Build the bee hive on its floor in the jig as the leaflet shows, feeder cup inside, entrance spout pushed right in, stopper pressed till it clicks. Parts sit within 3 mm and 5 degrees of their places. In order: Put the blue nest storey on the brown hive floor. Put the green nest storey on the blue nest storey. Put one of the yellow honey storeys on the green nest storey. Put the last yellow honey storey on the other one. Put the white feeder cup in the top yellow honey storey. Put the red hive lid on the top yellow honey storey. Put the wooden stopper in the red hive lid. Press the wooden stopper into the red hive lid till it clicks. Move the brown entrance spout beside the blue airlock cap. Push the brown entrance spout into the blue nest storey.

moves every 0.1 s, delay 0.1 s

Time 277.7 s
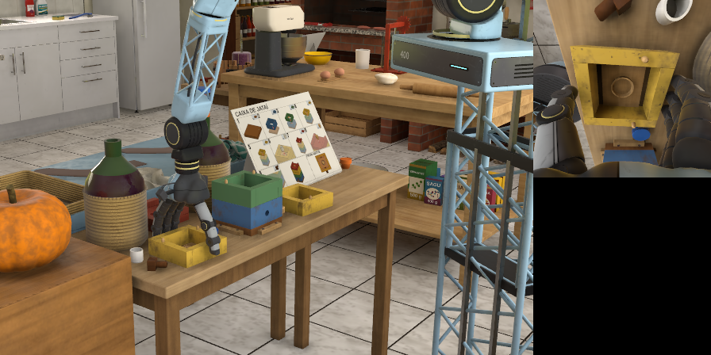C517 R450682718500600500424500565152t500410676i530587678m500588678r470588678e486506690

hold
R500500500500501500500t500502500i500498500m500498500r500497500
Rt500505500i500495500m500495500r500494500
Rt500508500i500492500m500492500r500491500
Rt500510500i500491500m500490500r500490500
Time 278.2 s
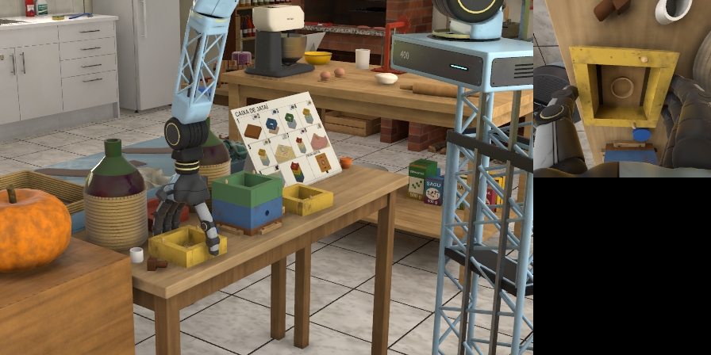C517 R450683718500600500425500566143t500416676i530582678m500582678r470582678e486507690

Rt500510500i500490500m500490500r500490500
Rt500502500i500501500m500501500r500499500
Rt500509504i500497502m500497502r500496502
Rt500522506i500490503m500491503r500490503
Rt500532505i500484503m500483503r500483503
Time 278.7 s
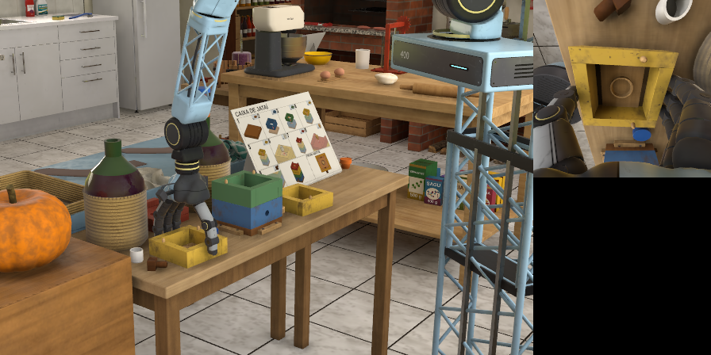C517 R451682718500600500425500566136t500419677i530578679m500578679r470578678e486506690

hold
R500499501t500532503i500482502m500482502r500481502
R500490501
R500478500
R500464500
R502455502e510462491
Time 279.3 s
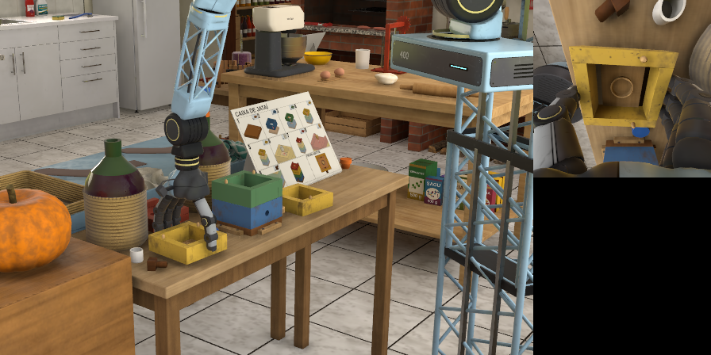C517 R450678718500600500425500566134t500420677i530577679m500577679r470577678e486503690

R504449507500499500500e513457494
R508448514e514457500
R515454524500498499500
R521463534500497499500
R526475543500497499500
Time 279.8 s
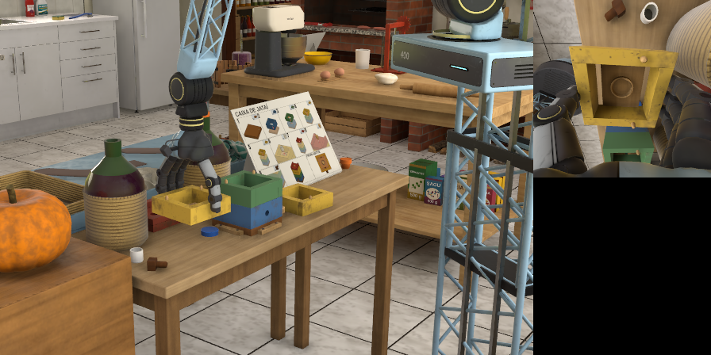C517 R455652725499600500423499564134t500420677i530577679m500577679r470577678e494477694

R528483547500497499500
R530486547
R530486546500498500500
R531487546
R532491547e513489541
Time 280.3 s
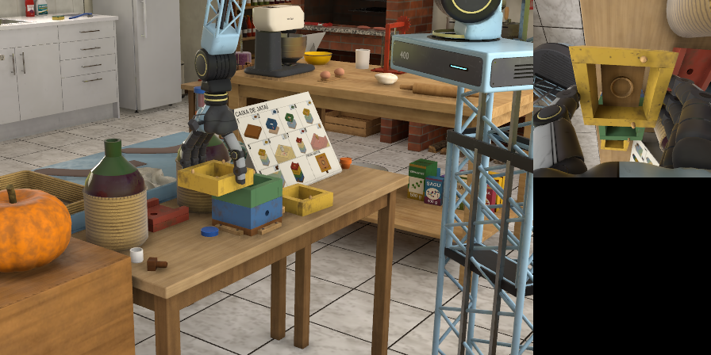C517 R468644746500600500421499561134t500420677i530577679m500577679r470577678e499469712

R533495546
R532498545
R527499539500500499500
R521502531
R513504519
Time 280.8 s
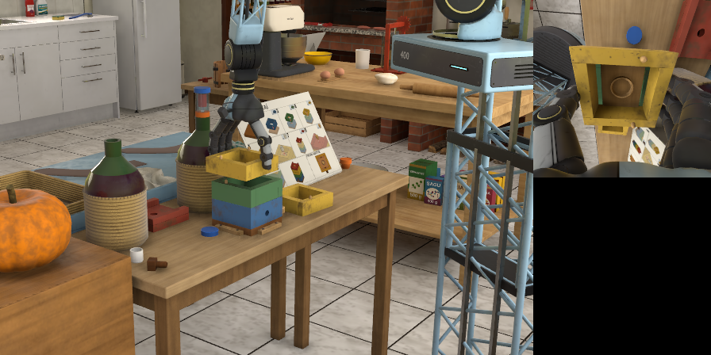C517 R485642770500600500420500561134t500420677i530577679m500577679r470577678e506465734

R508505511
R504503505
R501502501
hold
hold
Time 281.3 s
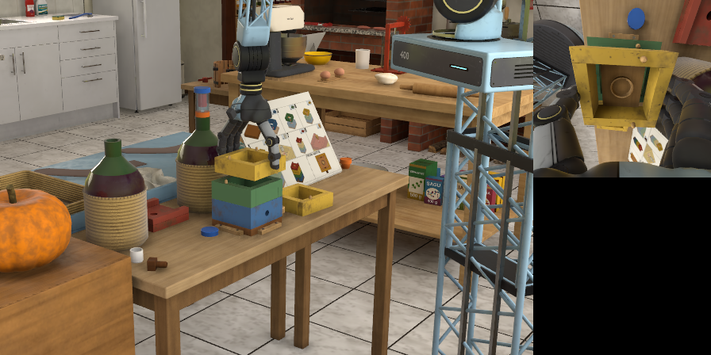C517 R489644776500600500420500561134t500420677i530577679m500577679r470577678e508466740

hold
hold
R499500498
R498502497
R498502496
R498502496499500501500
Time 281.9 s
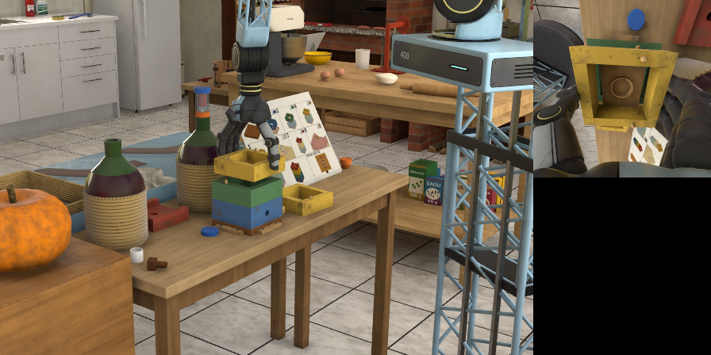C517 R488645775500600500420500561134t500420677i530577679m500577679r470577678e507467739

R497502496
R498502498500501500500
R497503497
R498503497
R500504499
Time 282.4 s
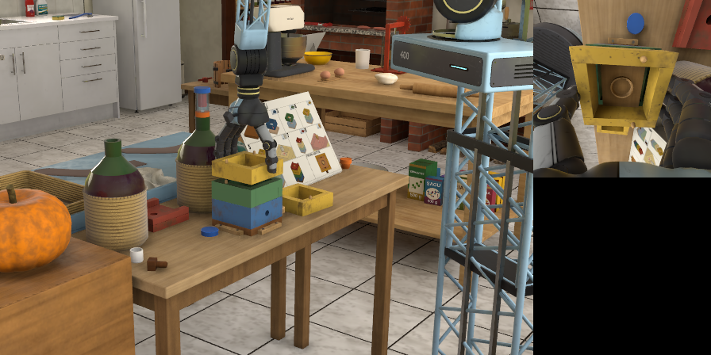C517 R486647773500600500421500561134t500420677i530577679m500577679r470577678e506469739

R501504500
R500505500
R499504500
R500504500
R500504499
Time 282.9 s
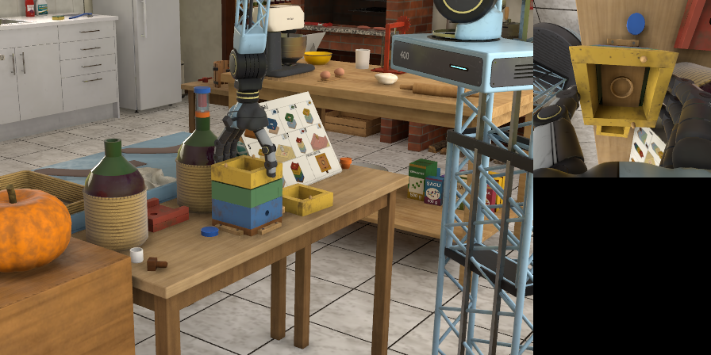C517 R486649773500600500421500561134t500420677i530577679m500577679r470577678e505471740

hold
R500501499
R500501499500500501500
hold
hold
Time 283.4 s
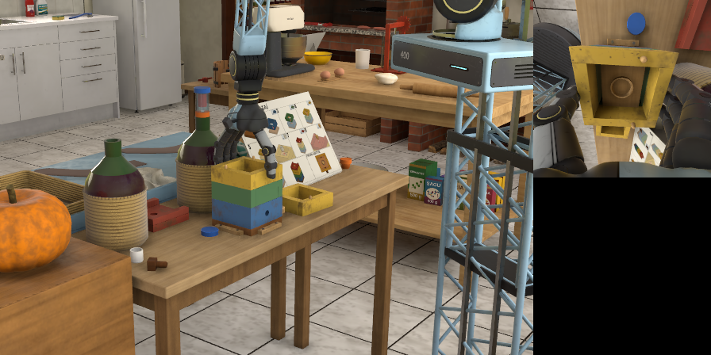C517 R486650773500600500421500561134t500420677i530577679m500577679r470577678e505471741

Rt500523503i500487502m500487502r500486502
R500500500t500508502i500496501m500496501r500495501
Rt500499500i500501500m500501500r500501500
hold
R501498499i500501500m500501500r500501500
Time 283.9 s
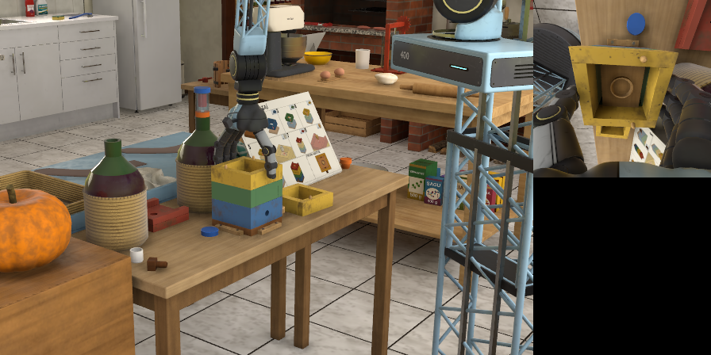C517 R486650773500600500421500561138t500418676i530579678m500579678r470578678e505471741

R501496500t500500501i500501500r500501500
R501491501t500498500i500503500m500503500r500503500
R503485503500501500500t500494500i500507500m500507500r500508500
R508479512500503500500t500493499i500507500m500507500
R516478522500505500500t500495500
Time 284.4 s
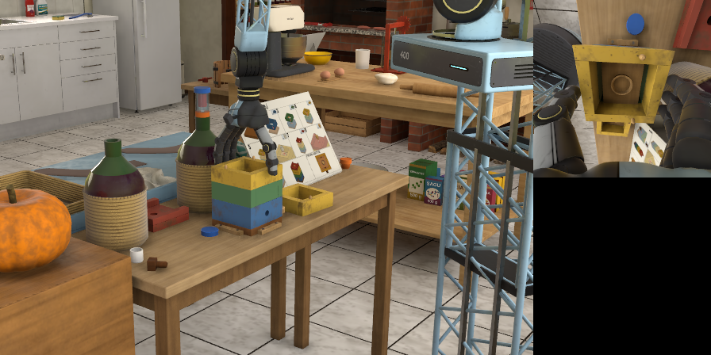C517 R487645774500600500422500562148t500413676i530585678m500585678r470585678e508466741

R523487533500507500500t500498500e512491515
R528498539500508499500e512500525
R529507540500507499500e513507534
R531511540500506500500e514509537
R532516536500502500500e515513540
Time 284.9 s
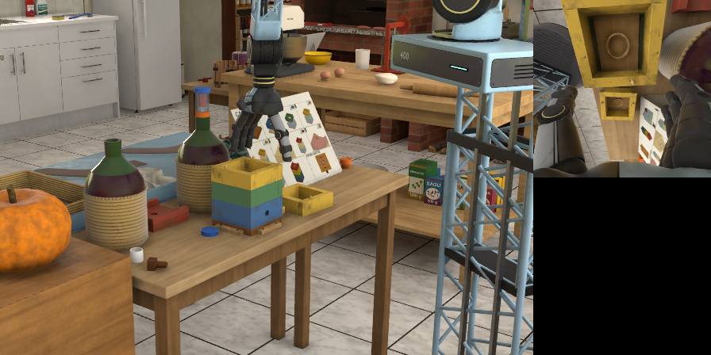C517 R500643791500600500430500571152t500410676i530588678m500587678r470588678e515466754

R532521532500499500500e518516543
R532526529500497500500
R532529526500496500500
R531531524
R529532523
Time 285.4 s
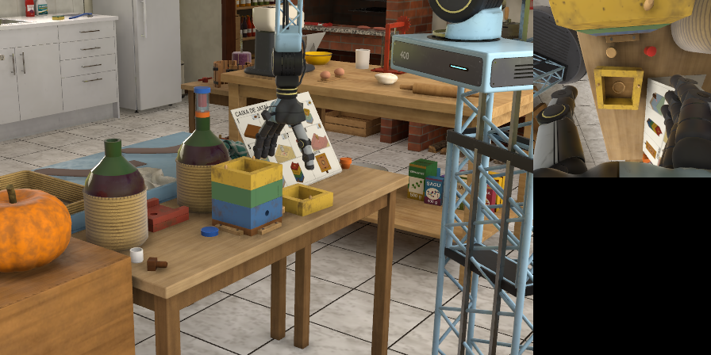C517 R517655807500600499427501569152t500410676i530588678m500587678r470588678e525477777

R524530518
R517525513501500501500
R509518507
R504512503
R501507500
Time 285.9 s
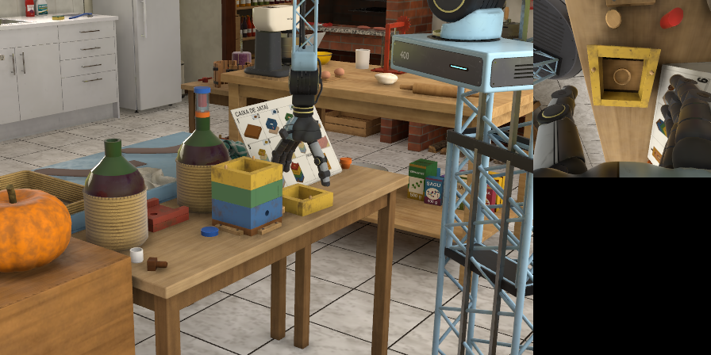C517 R526668814500600500427500568152t500410676i530588678m500587678r470587678e532487789

R500503500
hold
R500500500
hold
hold
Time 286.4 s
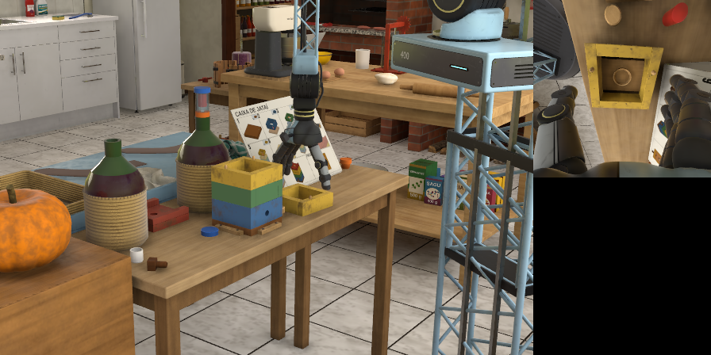C517 R526670814500600500427500569152t500410676i530588678m500587678r470587678e532488790

hold
R500507499
R500516499
R500524498
R500526498
R500521498
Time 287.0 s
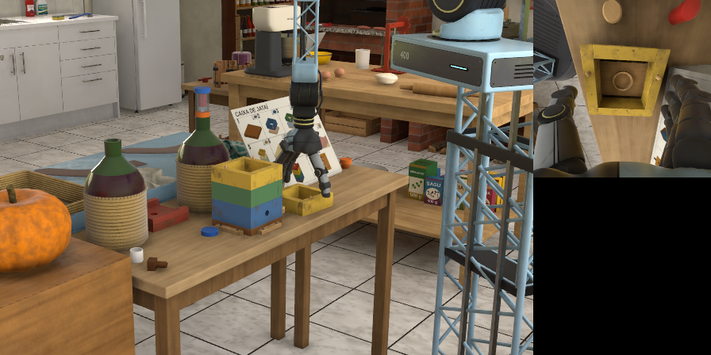C517 R526677814500600500427500568152t500410676i530588678m500587678r470587678e532493792

R501514498
R501507499
R500503500
hold
hold
hold
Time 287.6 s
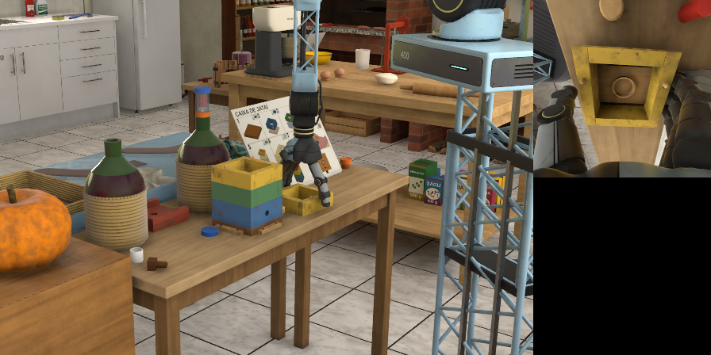C517 R526683813500600500427500569152t500410676i530588678m500587678r470587678e532499794

Rt500503500i500497500m500497500r500496501
Rt500507500i500494500m500493500r500492501
Rt500509500i500491500m500491500r500489500
Rt500510500i500490500m500490500r500489500
Rt500509500i500490500m500503500r500504500
Rt500503501i500500501m500499500r500499500
Rt500514505i500494502m500492502r500491502
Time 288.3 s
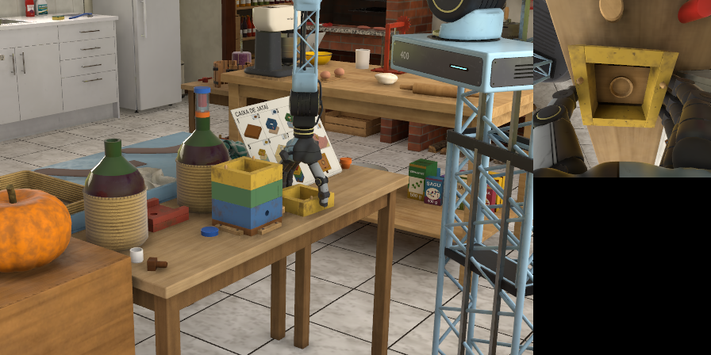C517 R526683813500600500427500569138t500419676i530578678m500580678r470580678e532499794

Rt500526506i500486504m500484503r500483503
Rt500530505i500483503m500484503r500483503
Rt500532503i500481502m500482502r500482502
R500496500500501500500t500531503
R500486500501502500500r500482502
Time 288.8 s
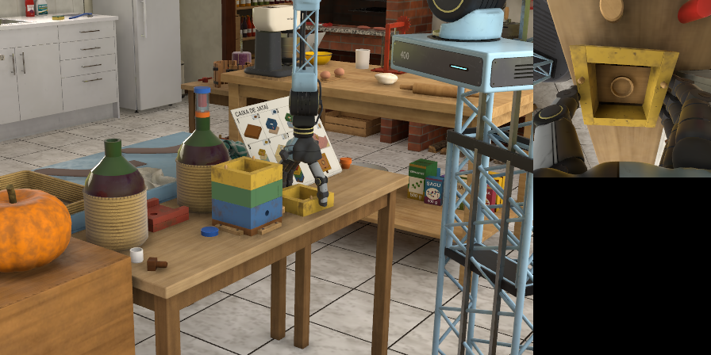C517 R526682813500600499427500569134t500420677i530578679m500577679r470577679e532499793

R500473500501504500500
R501462500500506500500
R501454500500507500500
R500449499500508500500e495456474
R499447498500509500500
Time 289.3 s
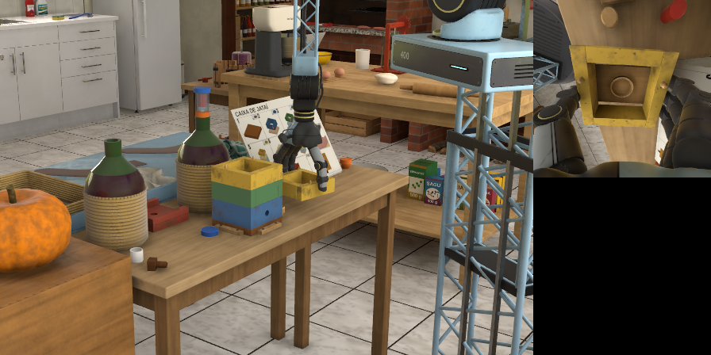C517 R526665814500600501434499575134t500420677i530577678m500577678r470577678e532481786

R497446496499510500500
R493449492499514499500
R486453486499520499500
R477464476499525499500
R470477469500528499500
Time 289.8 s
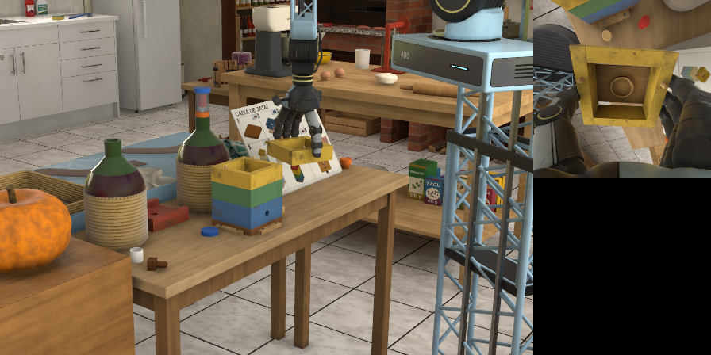C517 R522639809499600500457500590134t500420677i530577678m500577678r470577678e525461764

R467487464500530499500
R466491461500531500500
R467491459500531500500
R468491458500531500500
R468491458500531500500
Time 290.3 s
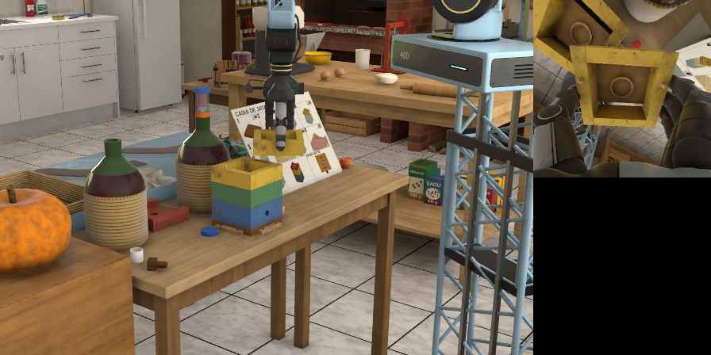C517 R505633790500600500511500599134t500420677i530577678m500577678r470577678e510460736

R468492458500531500500
R472495462500528500500
R477500468500522500500e486510456
R484505477499515500500e489511471
R490508488500508500500e493510488
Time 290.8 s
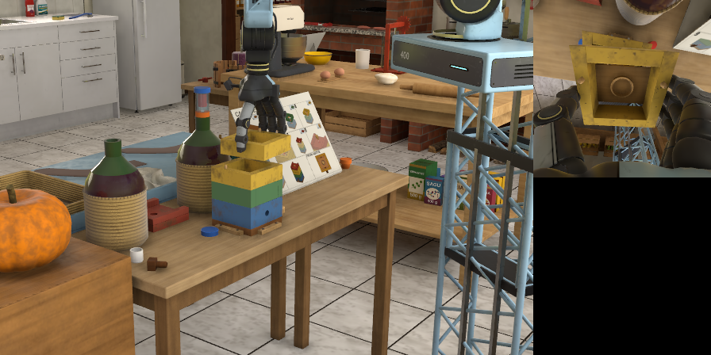C517 R492630772500600500555500584134t500420677i530577678m500577678r470577678e503462714

R497508496500504500500
R500505499
hold
hold
hold
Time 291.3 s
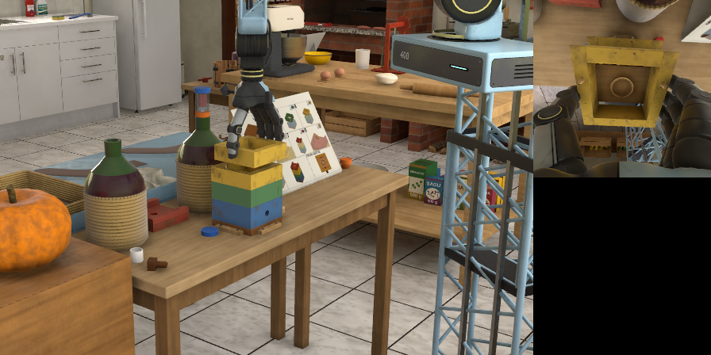C517 R489634769500600500562500579134t500420677i530577678m500577678r470577678e501465711

R500500500
R500500500
hold
hold
R500499501
R499500502
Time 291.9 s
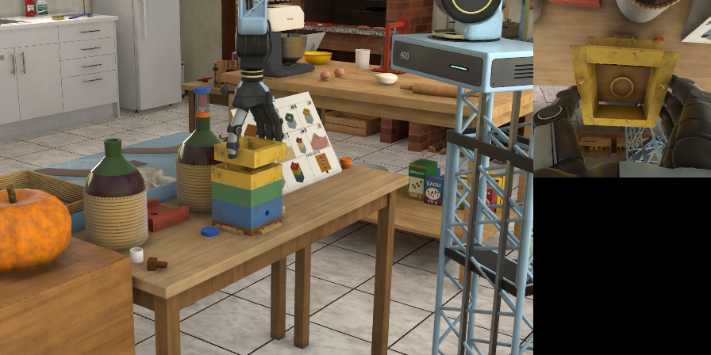C517 R489634769500600500561500579134t500420677i530577678m500577678r470577678e501465711

R498502503
R497503503500499500500
R497502503
R497502503
R497502503
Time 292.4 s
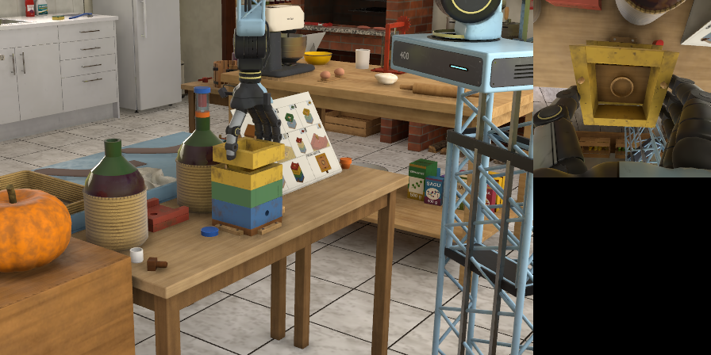C517 R488635771500600500561500579134t500420677i530577678m500577678r470577678e500466712

R498503503500500501500
R498503502
R500504501
R500504500
R500505500
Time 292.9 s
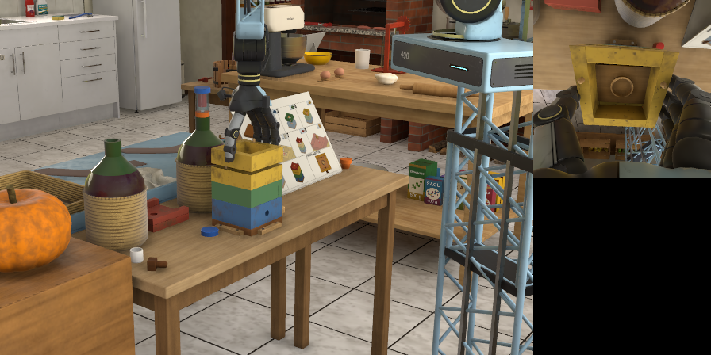C517 R487637772499600500561500579134t500420677i530577678m500577678r470577678e500468714

R500505500
R500504500
R500503500
hold
hold
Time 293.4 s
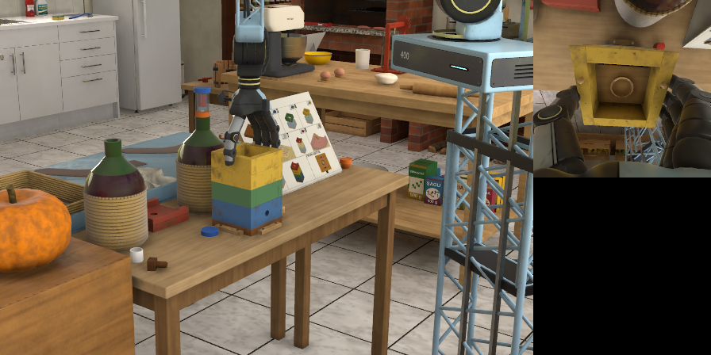C517 R487639772499600500561500579134t500420677i530577678m500577678r470577678e499470715

Rt500517503i500490502m500491502r500490502
R500500500t500502500i500499500m500499500r500499500
Rt500499500i500501500m500501500r500501500
hold
R500498500i500501500m500501500r500501500
R500496500t500500501
R500492500t500497501i500504501m500504501r500504501
R500487500t500492500i500508500m500508500r500508500
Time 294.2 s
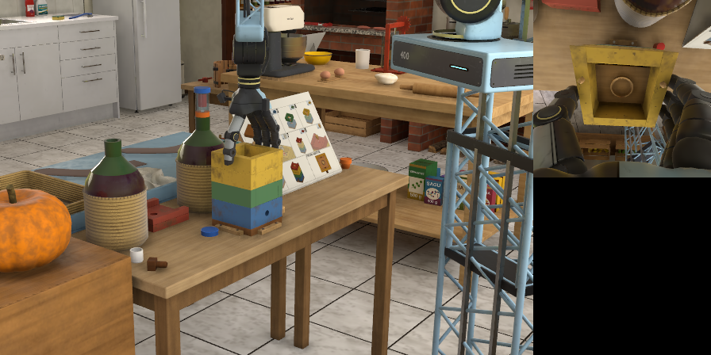C517 R487638772499600500561500579140t500416677i530580678m500580678r470579678e500469715

R500480500t500494499r500507500
R501476500
R501479499
R500485499
R500493501
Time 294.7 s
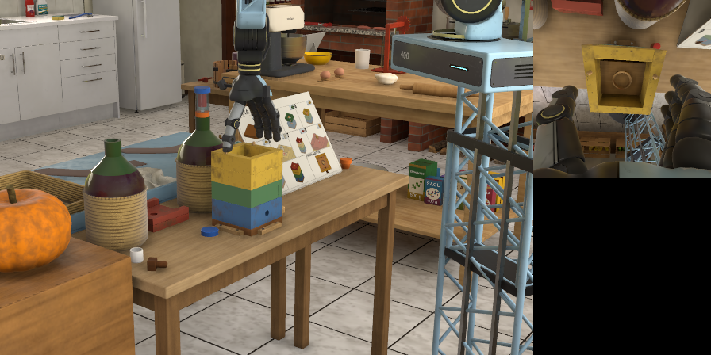C517 R487629772499600500561501579152t500411676i530588678m500587678r470588678e503462711

hold
R500500500
hold
hold
Ri500506498m500501500r500506498
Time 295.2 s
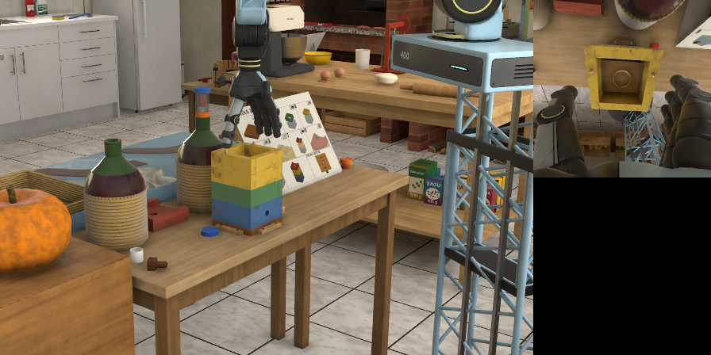C517 R487627772499600500561500579152t500410676i530588678m500587678r470588678e503461710

Rt500499500i500518492r500519492
Rt500498500i500524488m500502500r500524488
Rt500498500i500525486m500502500r500524486
Ri500518488r500517489
Rt500499500i500512491r500512491
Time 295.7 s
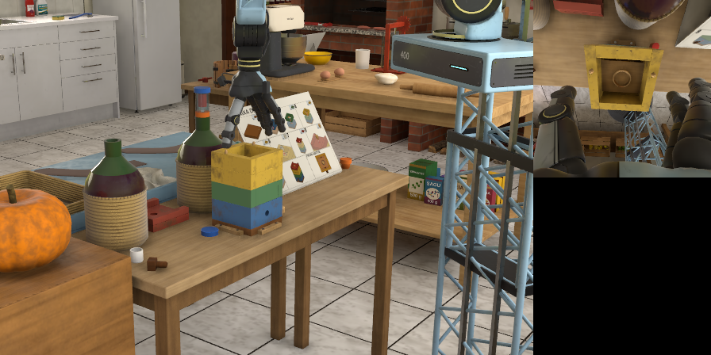C517 R487627772499600500561500579152t500408676i530618663m500590678r470617663e503461710

Ri500507494r500507494
hold
R500499499t500502500m500498500
R498495497501500500500t500506500m500494500
R494490493t500509500m500491500
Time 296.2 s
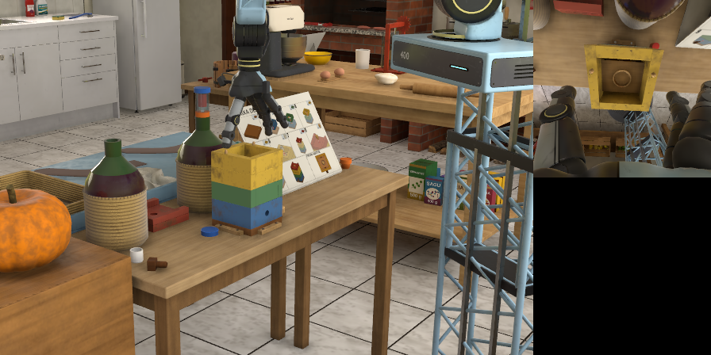C517 R487627771499600500561500579152t500410676i530625657m500587678r470624657e503461709

R487491485501501501500t500510500m500490500
R481495479501502501500t500510500m500490500
R477500474501502502500t500509500m500490500e497503472
R475503472501503502500t500507500m500490500e496506471
R475505470502503502500t500506500m500489500e496507473
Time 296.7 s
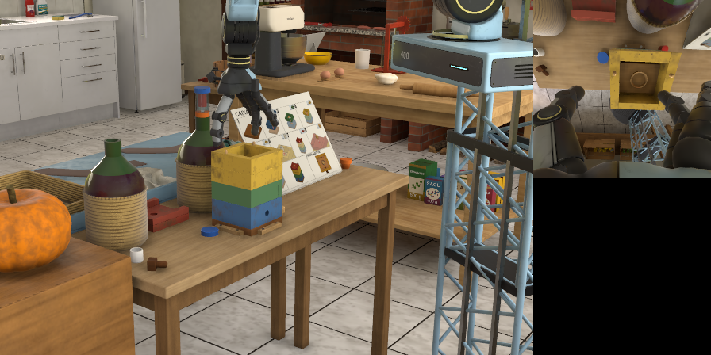C517 R478625762497600502563500578126t500423676i530625657m500573678r470624657e504460700

R475506471t500506499m500489500
R475506471501502502500t500507499m500489500
R474507471501502502500t500508499m500489500
R474508471502502502500t500508500m500489500
R475509471502502502500t500509500m500489500
